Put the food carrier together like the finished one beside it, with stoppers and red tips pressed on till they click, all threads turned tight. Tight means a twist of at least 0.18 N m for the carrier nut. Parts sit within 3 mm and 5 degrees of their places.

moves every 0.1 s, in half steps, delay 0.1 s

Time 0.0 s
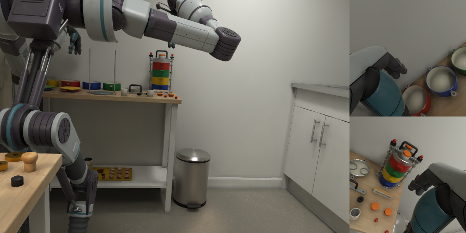C512 R492482673500600501500499600119t521486652i530630654m506630655e551483565 L342503707500600500500500400119t521513652i530370654m506370654e311538622

hold
L502498500
L503492503502500500500
L507482506506500501500e490490506
L513468507510500502500e481480512
L518454510514502503500e474472517
L524444512518502504500e471464520
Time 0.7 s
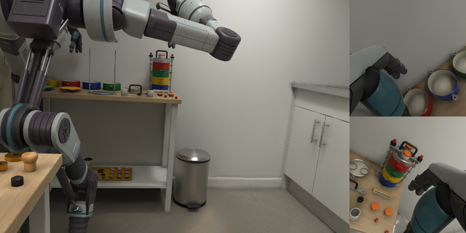C512 R492482673500600501500499600119t521486652i530630654m506630655e551483565 L344499708499600503500503400119t521513652i530370654m506370654e310536623

L532436513522502503500e467458521
L537428510524504503500e460450524
L541422509526506502500e453442524
L539414507528506502500e445430525
L494508499498500498500
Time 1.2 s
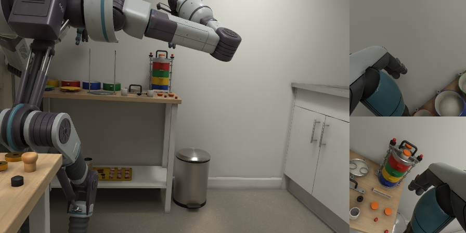C512 R493483673500600501500499600119t521486652i530630654m506630655e552483565 L352485712495598519497519402119t521513652i530370654m506370654e303527628

R492498498
hold
L492500500500500500500
hold
Le508504500
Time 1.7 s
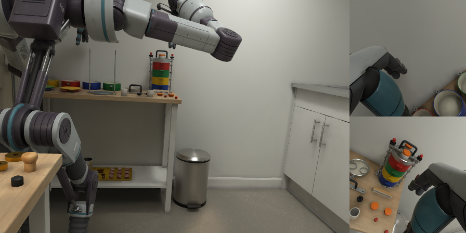C512 R493483673500600501500499600119t521486652i530630654m506630655e551483565 L352486712496598518497518402119t521513652i530370654m506370654e303527628

L492500498e521510499
Le527514498
Le525512499
hold
L504500501500500500500
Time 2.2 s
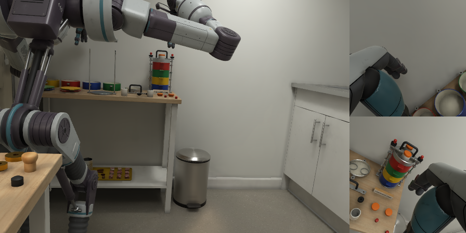C512 R491482673500600501500499600119t521486652i530630654m506630655e551483565 L350486711496598518497518402119t521513652i530370654m506370654e308529628

L502500500
hold
L498500500
B500497500
B500493500
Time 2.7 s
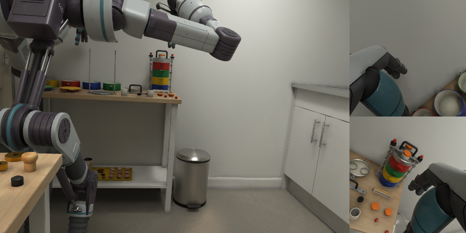C512 R492482673500600501500499600119t521486652i530630654m506630655e551483565 L351486711496598518497518402119t521513652i530370654m506370654e308529628

B501489500
B501485500
B501481500
B501477500
B502474500
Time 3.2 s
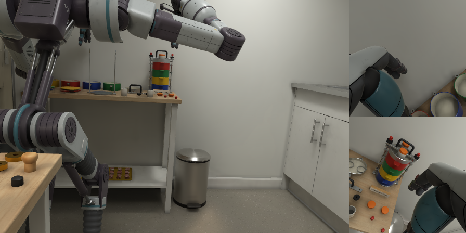C512 R499482674500600501500499600119t521486652i530630654m506630655e560483566 L358486712496598518497518402119t521513652i530370654m506370654e317529628

R502500500 B502471500
B502469500
B502466500
B503464500
B503462500
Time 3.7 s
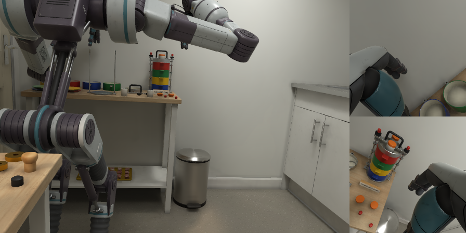C512 R513482675500600501500499600119t521486652i530630654m506630655e573483567 L372486713496598518497518402119t521513652i530370654m506370654e329529629

B502461500
B502460500
B502460499
B503460499
B503460500
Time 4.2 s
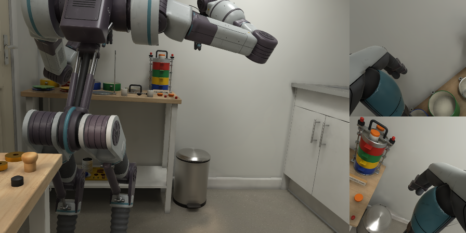C512 R534482676500600501500499600119t521486652i530630654m506630655e593483568 L393486714496598518497518402119t521513652i530370654m506370654e350529630

B503461500
B502462500
B502464500
B502466500
B502469500
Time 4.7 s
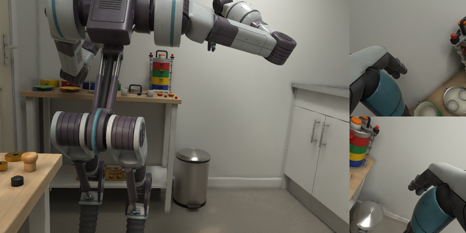C512 R554482677500600501500499600119t521486652i530630654m506630655e613483569 L413486715496598518497518402119t521513652i530370654m506370654e370529632

B502471500
B502474500
B501478500
B501482500
B501486500
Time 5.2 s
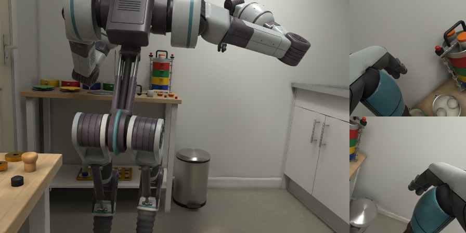C512 R570483678500600501500499600119t521486652i530630654m506630655e629483570 L429486716496598518497518402119t521513652i530370654m506370654e386529633

B501489500
B500493500
hold
hold
hold
